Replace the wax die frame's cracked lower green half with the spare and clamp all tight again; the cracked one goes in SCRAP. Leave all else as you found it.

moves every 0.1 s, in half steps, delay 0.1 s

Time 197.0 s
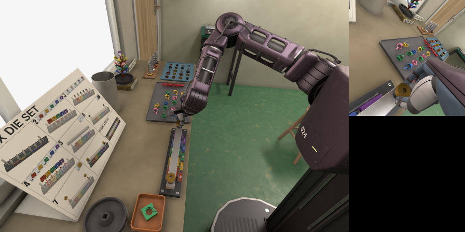C539 R509624393500600500479500598012t514522604i514555605m505538553r492535548l482535543e546539414

R500498496500594500500e471490439
R500498496500576500500e480494456
R500498496500542500500
hold
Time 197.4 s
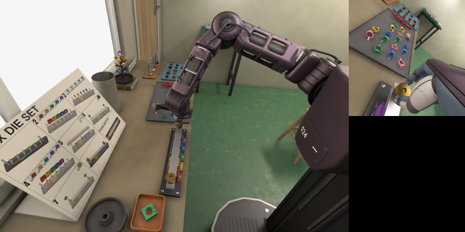C539 R509624393500600500535500594011t516523604i512556605m505538553r492536547l482535543e540536401

Rt503528488i506472487
hold
Rt501521492i504478491
Rt500507498i501492498e500494496
R501498498t500499500i500501500
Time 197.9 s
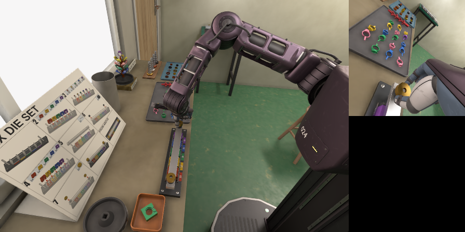C539 R509624393500600500535500594012t516523604i512556605m505538553r492536547l482535543e540536401

R500498500t501497500i500503500e498492490
R499498502500494500500t501495500i500504500e500490491
R499498502500462500500t499492500i500507500m500499504r500499504l500500502e507484504
R500498500500424500500t497494500i500504500m500500505r500499503l500499502
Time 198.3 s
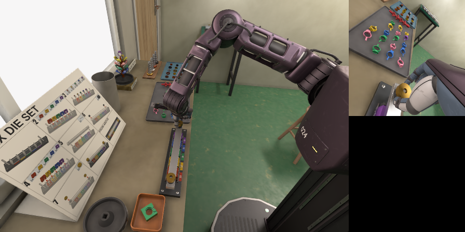C539 R509624393500600500527500596020t516517604i512562605m505537554r492536548l482535543e540534400

R503500499500400500500t497497500m500500505r500498505l500498505e524484540
R504498497500394500500m500500505r500500503l500499503e533492558
R502500496500394500500m500500504r500501503e542508579
R502498496499394502500m500500503r500500502l501500501e552526593
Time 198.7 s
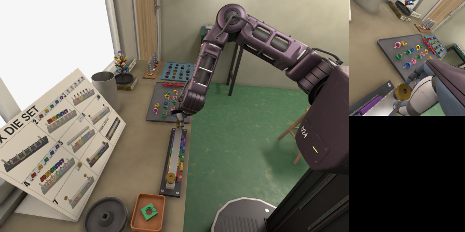C539 R509624393501600500467500595024t513514604i512564605m505537560r492535552l482533547e544532406

R501500498499394502500m500500502l501500501e571546614
R501498498497392501500l500500501e587564618
R501500498500394500500r500500501l500500501e596576609
R501498498499392502500l500500502e603576595
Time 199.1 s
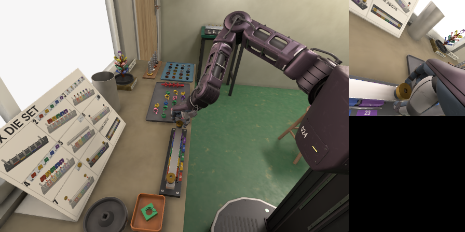C539 R509624393501600500409501541024t513514604i512564605m505537562r492535554l482533548e561543431

R500498500499394502500r500499501e597568574
R499498502499400502500t500504500i501495500r500499501e579552551
R499500502499434502500
R497500501499470502500t500504500i500495500
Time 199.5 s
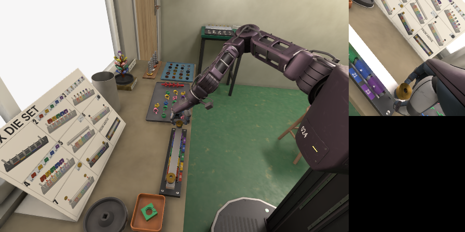C539 R509624393500600500402500479019t513516604i513561605m505537562r492534555l482533550e575553442

Rt500504500i500496500
R501500498500502500500i500496500
R501500498t500503500i500495500
Rt500503500i499500500
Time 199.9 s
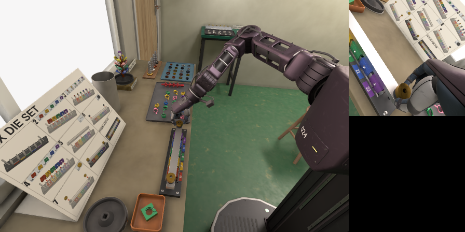C539 R509624393500600500403500477014t513520604i513557606m505537562r492534555l482533550e576553442

Rt500503501
Rt501510498i502488497m500500499r500500499l500500499
Rt501521493i504476491m500500497r500500498l500500498
Rt503530487i506468485r500500497
Rm500500497l501500498
Rt502530487i506469485m500500497r500500498l501501498
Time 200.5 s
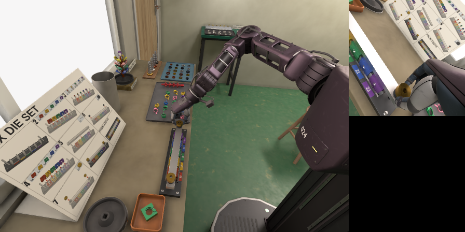C539 R509624393500600500403500478011t513522604i513555605m506537559r492534553l482533548e576553442

R501500498r500500498
Rm500500497r500500498l500500498
hold
Rm500500498r500500498l500500498
Rm500500498r500500498
R501500498500518500500
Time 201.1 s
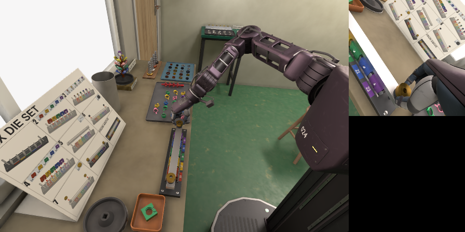C539 R509624393500600500403500478011t513523604i513555605m506537555r492534550l482534545e576553442

R501500498500550500500
R501500498500578500500m500501499r499501499l500501499
R501500498500590500500
R501500498500594500500e439502466
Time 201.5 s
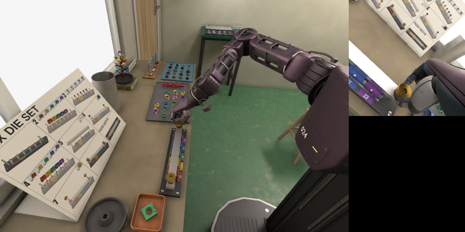C539 R509624393500600500402500520011t509523604i514555605m506538553r492534548l482535544e570556439

R503500499500594500500t508530487r500501499l500501499e425478449
R504500497501592498500e416444433
R504500497501592498500e412422413
R503498499503592499500e419418401
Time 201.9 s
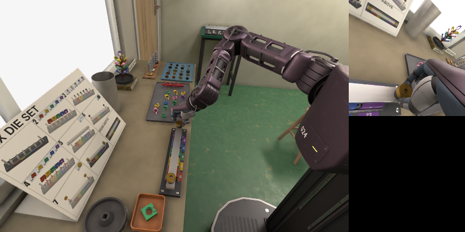C539 R509624393500600499432501573011t508523604i514555605m506538553r492535547l482536543e555548427

R504498500503594499500t511530487r500501500e433434404
R503498499501594498500e446456410
R504498497500594500500e459472424
R504498497500594500500t513530487e466482432
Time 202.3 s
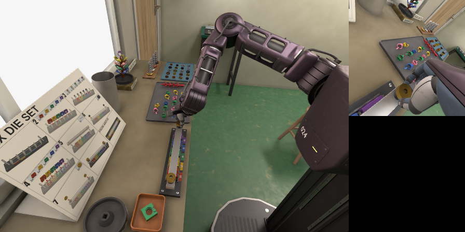C539 R509624393500600500487500599011t507523604i515555605m506538553r492536547l482536543e544538410

R505500496500594500500e471490439
R503498495500574500500e480496456
R503498495498542499500t515531486
hold
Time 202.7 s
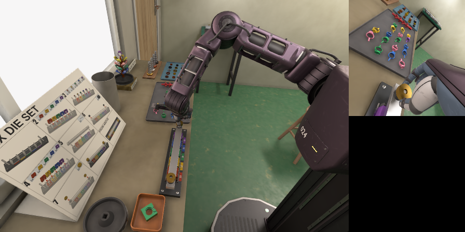C539 R509624393500600501535500594010t505523603i515555605m506538553r492536547l482536543e540536401

Rt519531486i504470485
R502498496500500500500
hold
Rt519532485i504471486
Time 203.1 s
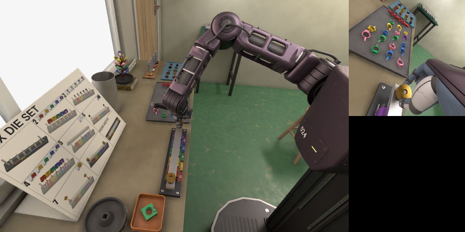C539 R509624394500600501536499593011t506523604i514555605m506538553r492536547l482536543e540536401

R502498496500500500500
hold
Rt514522493i502479492
Rt503505499i499495499e500494496
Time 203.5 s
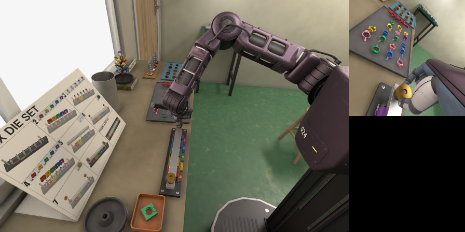C539 R509624393500600501535499594011t507523604i516555605m506538553r492536547l482536543e540536401

Rt499498500i499501500
Rt499496500i499503500e500490491
R504496497t501492500i499506500m500500501r500500501l500500501
R504488497t505491500i499509499m500499504l500498502
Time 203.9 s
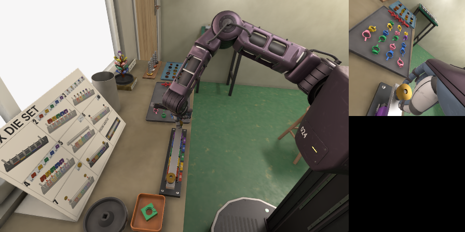C539 R509624393500600501536499593017t506518604i515559606m506538553r492536547l482536543e540535399

R501480494500496500500t505495500i498508499m500500505r500498505l501497503
R499472481500480500500t504499501i498502500m500500505r500499503l500499503
R495470461500464500500t503501501m500500505l500500502e504464475
R493478428500450500500r500499503l500500501e497464451
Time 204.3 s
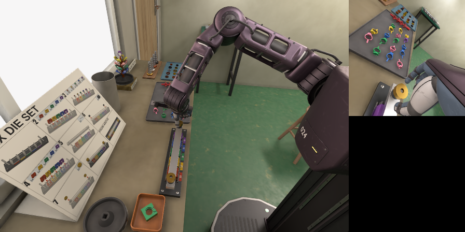C539 R508620391500600500528500596025t511513604i513566605m506538559r492534551l482533546e541533399

R491490402500440500500i500499500m500499503l500500501e488476433
R488498385500434500500r500499503l500500501
R487498380500430500500l500500501
R486498377500430500500r500500502l501499503
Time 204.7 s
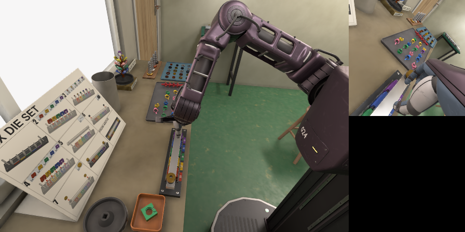C539 R506618370500600501482499598023t512514605i512564605m506536562r492533554l482533548e538528385

R486498377499430502500e493496431
R486498377499430502500e494502438
R488498381500432500500e489522460
R489500383498434499500e483542484
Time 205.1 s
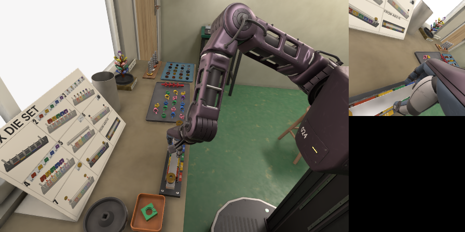C539 R503618349499600501444499583023t512514605i512564605m506536562r492533556l482532550e537527375

R488504399498440499500e481552497
R489514426497448501500e485544499
R495526454499460502500e487540502
R500530479499476502500
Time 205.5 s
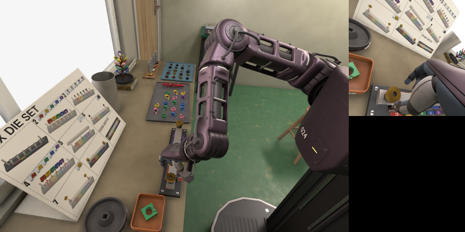C539 R501620331500600500417500555023t512514605i512564605m506536562r492533556l482532550e534536372

R501526494t500505500i500495500
hold
R500504500t500505500i500495500
Rt500505500i500495500
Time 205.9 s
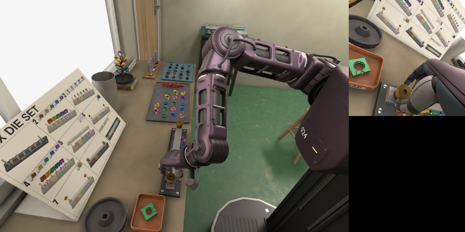C539 R501624330500600500413500549017t512518605i513560605m506536562r492533556l482532550e533540372

Rt500502500i500495500
Rt500500499i500494500
Rt500504499i500497499
Rt501517496i502486496m500500498r500501498l500501499
Rt503529490i504476490m500500497r500500497l500500498
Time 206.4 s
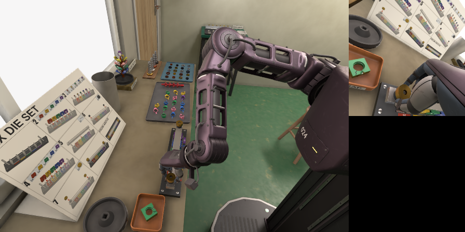C539 R501624330499600500413500549015t512518604i512555606m506536562r492533556l482532550e533540372

Rt504534486i506471486
Ri503471485m500500497r500500498l501500498
R500500500500508500500r500500498l501500498e498508504
R503498504500532500500m500500497r500500498e495524497
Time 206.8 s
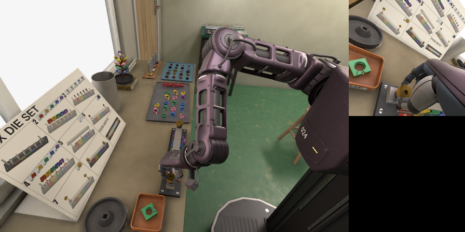C539 R501624329499600500413500549010t511522604i515554605m506537559r492533553l482533548e533541372

R503498506500556500500t508532486r500500498l500500498e497516471
R504500505503570499500e504496441
R506498506503572499500t511532486i504473486m500500497r500500498l500500498e511480429
R508498506503574499500e512486430
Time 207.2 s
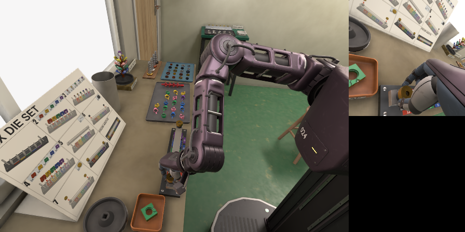C539 R500624329499600500435500576010t507522604i515553605m506537556r492533550l482533545e533542363

R511498506500568500500e512490439
R512498504500552500500t514532486i503474487m500501499r500501498l500501499e511494454
R512498504500536500500e506500467
R512498504501530498500e506502476
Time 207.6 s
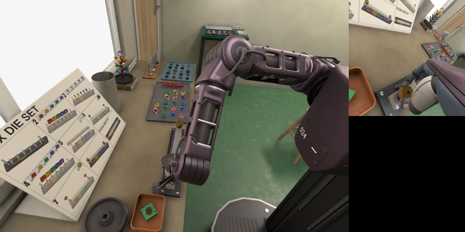C539 R500624329499600500466500594009t506522604i515552605m506537554r492534549l482533544e535540355

R504498502500498500500t509531487i502473486r499501499l500501499e499502502
Rt501528487i503473486m500500499
Rt496514493i503478488
Rr500501500l500501500
